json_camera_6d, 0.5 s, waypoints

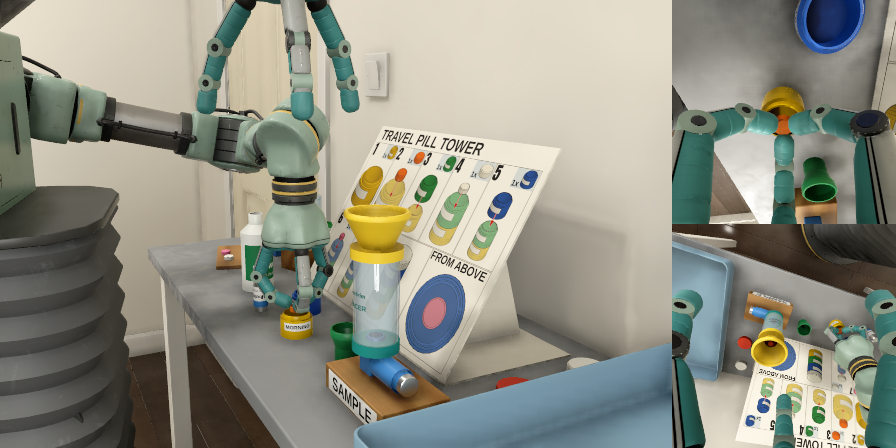R -46 -114 577, 0 98 22, -23 -22 95, 142, tips 0 -82 147, 71 41 147, -71 41 147. L -54 115 859, 0 97 22, 71 -16 69, 12, tips 0 13 133, 12 -7 133, -12 -7 133. Base. Camera 340, 0 -98 -22
{"right": {"position": [-0.046, -0.114, 0.577], "rotation": [-0.974, 0.051, -0.222, -0.228, -0.216, 0.949], "gripper": 0.142, "thumb": [0.000, -0.082, 0.147], "index": [0.071, 0.041, 0.147], "middle": [-0.071, 0.041, 0.147]}, "left": {"position": [-0.054, 0.115, 0.859], "rotation": [-0.708, -0.155, 0.689, 0.706, -0.162, 0.689], "gripper": 0.012, "thumb": [0.000, 0.013, 0.133], "index": [0.012, -0.007, 0.133], "middle": [-0.012, -0.007, 0.133]}, "base": [0.000, 0.000, 0.000]}

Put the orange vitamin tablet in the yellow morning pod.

{"right": {"position": [-0.046, -0.114, 0.577], "rotation": [-0.974, 0.053, -0.222, -0.228, -0.215, 0.950], "gripper": 0.142, "thumb": [0.000, -0.082, 0.147], "index": [0.071, 0.041, 0.147], "middle": [-0.071, 0.041, 0.147]}, "left": {"position": [-0.054, 0.121, 0.860], "rotation": [-0.708, -0.154, 0.689, 0.706, -0.163, 0.689], "gripper": 0.000, "thumb": [0.000, 0.012, 0.132], "index": [0.010, -0.007, 0.132], "middle": [-0.010, -0.005, 0.131]}, "base": [0.000, 0.000, 0.000]}
